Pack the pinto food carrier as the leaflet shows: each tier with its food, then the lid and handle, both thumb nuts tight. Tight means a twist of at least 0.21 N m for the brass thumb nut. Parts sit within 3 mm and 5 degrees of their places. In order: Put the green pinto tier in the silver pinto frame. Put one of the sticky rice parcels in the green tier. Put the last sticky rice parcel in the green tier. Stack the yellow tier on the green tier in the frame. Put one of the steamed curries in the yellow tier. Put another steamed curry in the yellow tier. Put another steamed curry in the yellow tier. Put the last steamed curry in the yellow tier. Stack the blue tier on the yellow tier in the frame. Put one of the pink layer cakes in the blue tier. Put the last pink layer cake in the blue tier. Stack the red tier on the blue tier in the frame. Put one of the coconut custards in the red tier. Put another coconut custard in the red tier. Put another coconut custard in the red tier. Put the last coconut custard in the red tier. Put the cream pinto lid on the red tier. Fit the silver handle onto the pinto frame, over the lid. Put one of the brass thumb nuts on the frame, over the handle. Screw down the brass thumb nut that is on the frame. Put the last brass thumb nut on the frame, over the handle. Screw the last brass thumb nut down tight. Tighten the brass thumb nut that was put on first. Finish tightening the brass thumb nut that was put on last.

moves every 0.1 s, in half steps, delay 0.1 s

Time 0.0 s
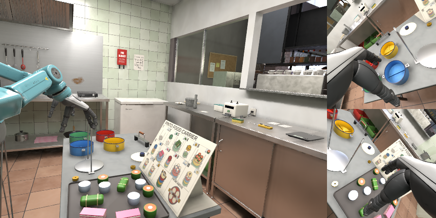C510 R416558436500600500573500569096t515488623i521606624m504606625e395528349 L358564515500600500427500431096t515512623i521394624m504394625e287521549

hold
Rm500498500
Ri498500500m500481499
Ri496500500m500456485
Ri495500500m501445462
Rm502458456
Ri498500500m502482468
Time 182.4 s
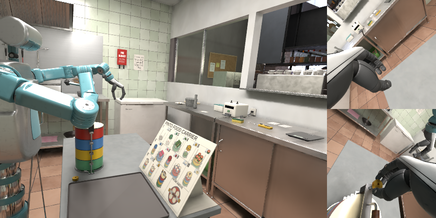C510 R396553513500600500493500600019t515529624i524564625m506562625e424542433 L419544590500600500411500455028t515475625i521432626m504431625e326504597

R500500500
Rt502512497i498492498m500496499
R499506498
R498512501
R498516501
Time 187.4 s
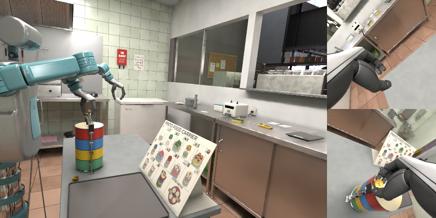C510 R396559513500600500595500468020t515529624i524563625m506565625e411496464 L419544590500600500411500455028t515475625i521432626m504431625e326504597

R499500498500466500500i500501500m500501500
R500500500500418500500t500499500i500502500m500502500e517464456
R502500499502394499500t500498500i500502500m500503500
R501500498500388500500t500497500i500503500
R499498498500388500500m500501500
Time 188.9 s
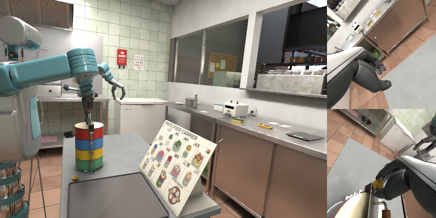C510 R396559513500600500502500600021t515529625i524565625m506565625e427497425 L419544590500600500411500455028t515475625i521432626m504431625e326504597

R501498502500596500500t502512497i499495499m500495498
R501498502500606500500t502513496i499494498m500494498
R501500502500610500500t502514496i499493498e471478597
R501500502499610498500
R501498502499610498500
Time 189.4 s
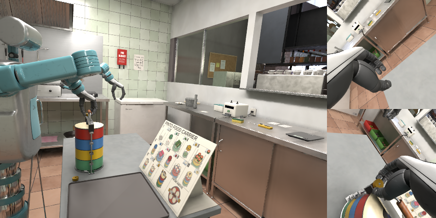C510 R396559513499600500574501567020t515530624i524565625m506564625e423494440 L419544590500600500411500455028t515475625i521432626m504431625e326504597

R502498501499610498500e454492589
R502498501500610500500e458512580
R502498499499606498500
R502498499498570501500
R502498499498528501500
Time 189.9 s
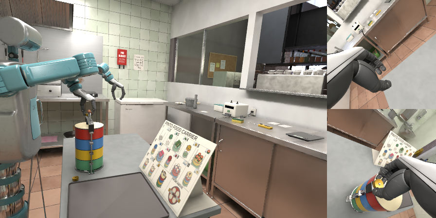C510 R396559513500600501597500475020t515529624i524564625m506564625e413496463 L419544590500600500411500455028t515475625i521432626m504431625e326504597

R501498498500506500500
hold
hold
R502500499t501512496i499495498m500496498
R502500499500494500500t500505499i500498500m500498500
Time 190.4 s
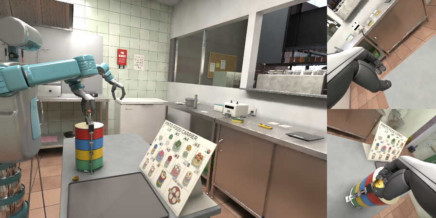C510 R396559513500600500593500463020t515529624i524564625m506564625e412497465 L419544590500600500411500455028t515475625i521432626m504431625e326504597

R502500499500458500500t500499500i500501500m500501500
R502498499500416500500t500499500i500501500e524468450
R502500499501394502500t500499500i500502500m500502500e530462429
R499500498499388502500t500498500i500503500m500503500e541488416
R499500498498388501500t500497500i500503500m500504500
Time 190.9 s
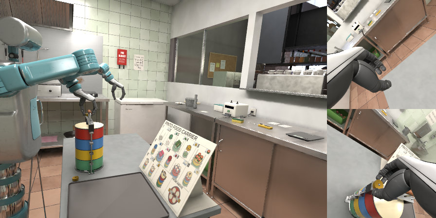C510 R396559513500600500597500523024t515526625i524566625m506566625e416492456 L419544590500600500411500455028t515475625i521432626m504431625e326504597

R500500500500388500500m500503500
R500502500501390502500
R500500500501392502500t500505500i500498500m500497500e527524403
R500500500501398502500t500507500i500496500m500495500e514510422
R500500500501408502500i500496500e504500447
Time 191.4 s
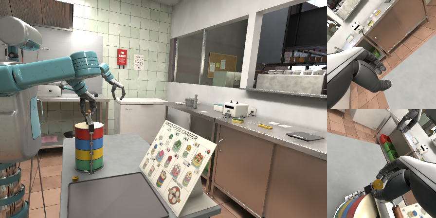C510 R396559513501600499533501594026t515526625i524568625m506567625e426497431 L419544590500600500411500455028t515475625i521432626m504431625e326504597

R501500502502430501500t500506500i500496500m500495500
R501500502503466503500t500503499i500498499m500499499
R500500500501508502500t501509497i499496499m500497498e504512499
R500500500498552501500t501516495i499494498m500495497e503512518
R500500500500582500500t501516495i499493498m500493497
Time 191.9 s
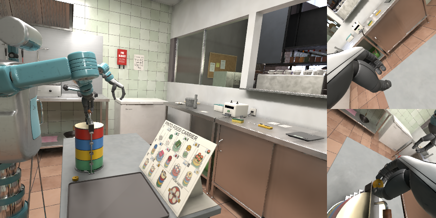C510 R396559513500600499503500600020t515530624i524566625m506565625e427498424 L419544590500600500411500455028t515475625i521432626m504431625e326504597

R501500502500598500500i499492498
R501498502500606500500m500493498
R501498502502610499500e467474600
R501498502501610498500t503515496
R501500502499610498500
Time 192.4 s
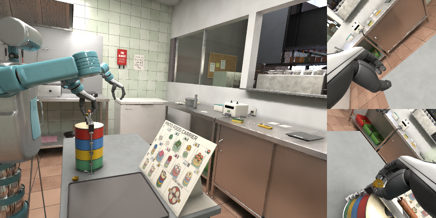C510 R396559513499600500587500550019t514530624i524565625m506564625e421495446 L419543590500600500411500455028t515475625i521432626m504431625e326504597

R502500501498610499500e452488590
R502498501498610501500
R502498501499604498500t502512497i499495499m500496499
R502500499499568498500t501505499i500499500m500499500
R502500499500520500500t501500500i500501500m500501500
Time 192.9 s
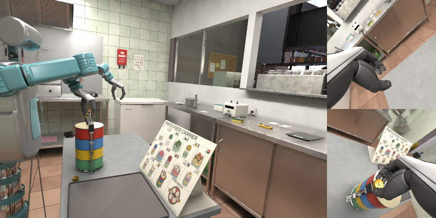C510 R396559513500600500595500468020t514529625i524564625m506564625e412495463 L419544590500600500411500455028t515475625i521432626m504431625e326504597

R502500499500462500500t501499500i500502500m500501500
R502500499498416501500t501499500i500503500m500502500e520466453
R500500500498394501500t500499500i500503500m500503500
R500500500500388500500t499498500i500503500m500504500
R499500498501388502500t499498499i500501500m500503500e542498405
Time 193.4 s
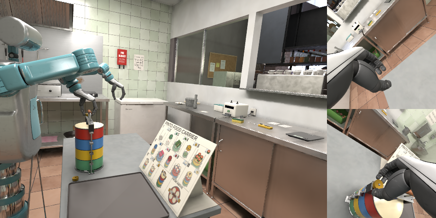C510 R396559513500600500597500523026t515526625i524568625m506567625e415492456 L419544590500600500411500455028t515475625i521432626m504431625e326504597

R501500498501390502500t499498499
R500500500501390502500t500498500
R500502500500390500500t501504500i499497500m500497500e529524403
R499502498500400500500t501505500i499495500m500495500e516512423
R500500500501410502500t501506500m500495500e507500444
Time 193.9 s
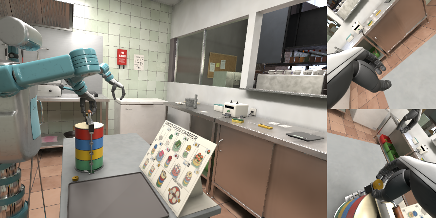C510 R396559513501600499533500594026t515526624i524567625m506567625e425494431 L419544590500600500411500455028t515475625i521432626m504431625e326504597

R501498502501430502500t500505500i500499500m500498500
R501498502502464501500t500501500i500498500
R502500499501504502500t500507498i500496499m500496498
R502502499499548502500t500511496i499494498m500494497e503512512
R500500500500580500500
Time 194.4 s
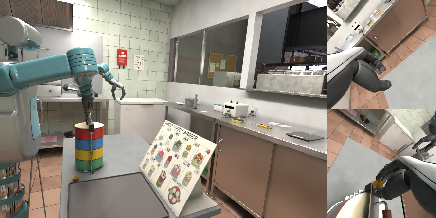C510 R396559513500600500502500600021t516529624i524565626m506566626e426495424 L419544590500600500411500455028t515475625i521432626m504431625e326504597

R501500502500598500500t500511497i499494499m500492498
R501500502500606500500t501513497i499493499
R502498499500608500500t501514496i499493498m499491497e470480595
R502500499499610498500t501516496
R502500499499610498500e457490599
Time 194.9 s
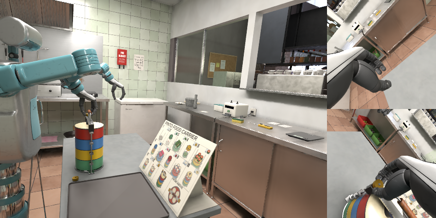C510 R396559513499600500580501560019t515529624i524563625m506564625e423494441 L419544590500600500411500455028t515475625i521432626m504431625e326504597

R502500499499610498500t501516495e454494589
R502500499499610498500e461514577
R501500498499604498500t501513497i499495499m500494498
R501500498500570500500t500505499i500498499m500498499
R499500498500524500500t500499500i500501500m500501500
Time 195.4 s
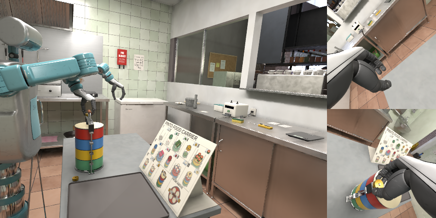C510 R396559513500600500594500465020t515529625i524563625m506564625e412496464 L419544590500600500411500455028t515475625i521432626m504431625e326504597

R499500498500466500500t500499500m500501500
R502500499500418500500t500498500i500502500m500502500e519468455
R502500499500394500500t500498500i500502500m500502500e529460432
R499500498500388500500t499497500i500503500m500504500e542488418
R499498498502388499500
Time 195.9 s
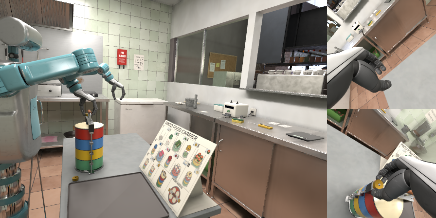C510 R396559513500600499595500530027t516525625i524566625m506567625e418491452 L419543590500600500411500455028t515475625i521432626m504431625e326504597

R500500500502388501500i500502500
R500500500501388502500i500502500
R498500501500388500500t500505500i500499500m500498500e527520403
R500498500502396499500t500507500i500496500m500495500e515508419
R500498500502406501500e507500442 Le500498500
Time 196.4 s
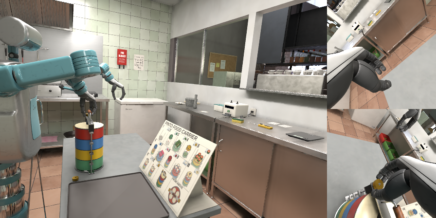C510 R396559513501600499535501594027t515526625i524568625m506568625e426496432 L419544590500600500411500455028t515475625i521432626m504431625e326504597

R501498502502426501500t500506500i500496500m500495500
R502498501502462501500t500503499i500499500m500499499
Rt500509497i499497499m500497498
Rt501513496i499495498m500496498
hold
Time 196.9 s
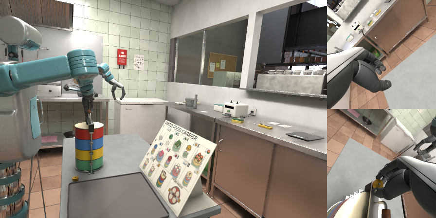C510 R396559513500600500494500600020t515530624i524565625m506564625e427496423 L419544590500600500411500455028t515475625i521432626m504431625e326504597

hold
R499500502500536500500e505522511 Le500502500
R499500502500574500500e506534529 Le500504500
R499498502500596500500i499494499m500496499
R499498502500604500500t502514496m500495498
R499498502499610498500t502515495i499493498m500494498
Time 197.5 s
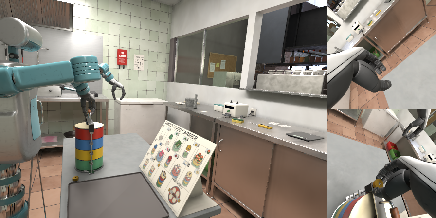C510 R396559513499600499537501593020t515530624i524565625m506564625e427500429 L419544590500600500411500455028t515475625i521432626m504431625e326504597

R501498502499612498500t503516495i499493498e465478607
R501498504499610498500e456474603 Le500494500
R501498502499610498500e449478595
R502498501499612498500e451490584
R502498501499610498500
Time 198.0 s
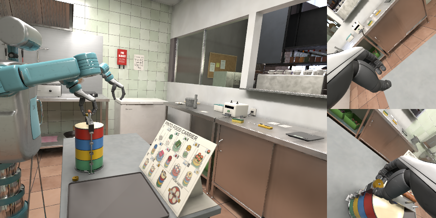C510 R395559513499600500598501520019t514530624i524564625m506564625e418496454 L419544590500600500411500455028t515475625i521432626m504431625e326504597

R502498501499584496500t502508498i499497499m500497499
R502498499499542498500t500501500i500501500m500501500
R502498499500484500500t500499500
R502498501500430500500t500499500i500502500m500502500e515466463
R502500499500400500500t500498500i500502500m500502500e519448441
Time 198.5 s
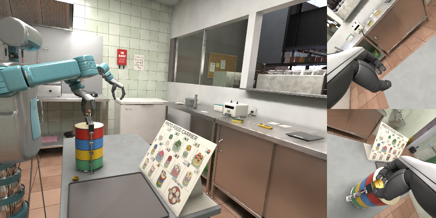C510 R396559513500600500595500469022t514528625i524566625m506565625e412497463 L419544590500600500411500455028t515475625i521432626m504431625e326504597

R499500498500392500500t500498500i500503500m500503500e537478423
R499500498500390500500i500501500
R502500499500388500500t500499499
R499500498500388500500e540518396
R499500498501390502500t501501500i500501500
